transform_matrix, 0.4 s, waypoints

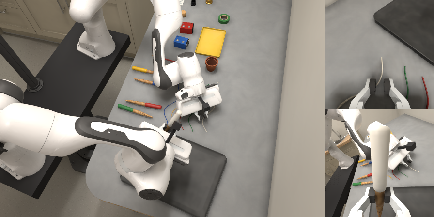R 653 -97 212, -19 91 -37, 91 3 -40, 15. L 739 85 36, 48 -54 -69, -75 -67 0, 14. Camera 846 -473 1124, -23 43 -87, 92 38 -6
right matrix: 0.358 0.914 -0.191 0.653 0.415 0.028 0.909 -0.097 0.837 -0.404 -0.370 0.212; gripper: 0.015
left matrix: 0.462 -0.746 0.479 0.739 -0.519 -0.665 -0.537 0.085 0.719 0.000 -0.695 0.036; gripper: 0.014

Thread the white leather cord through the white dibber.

right matrix: 0.358 0.914 -0.192 0.653 0.415 0.029 0.910 -0.098 0.837 -0.405 -0.369 0.212; gripper: 0.000
left matrix: 0.455 -0.752 0.476 0.741 -0.520 -0.659 -0.544 0.079 0.723 0.000 -0.691 0.019
